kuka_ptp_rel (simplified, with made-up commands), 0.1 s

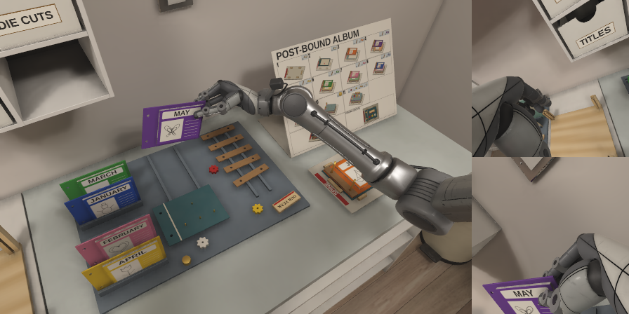R joints 11 26 4 102 64 -38 44, 703 -305 986, 42 87 -24, 90 -42 8, 0, tips 17 41 134, 26 57 136, 7 57 135, -11 56 131. L joints 64 64 -48 117 58 -85 63, 673 251 1166, 0 0 -100, -100 0 0, 104, tips 9 10 133, 25 -112 135, 7 -113 135, -11 -113 131. Torso joints 788. Base. Camera 280 118 1473, 40 -54 -74, -81 -59 0

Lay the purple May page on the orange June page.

R: PTP_REL {A1 -3.03, A2 1.21, A3 2.36, A4 1.13, A5 7.00, A6 -0.38, A7 -2.72}
R: SET_thumb({thumb_x 0.0, thumb_y -1.0, thumb_z -0.1})
L: PTP_REL {A1 0.00, A2 -0.02, A3 -0.01, A4 -0.05, A5 -0.01, A6 0.01, A7 -0.02}
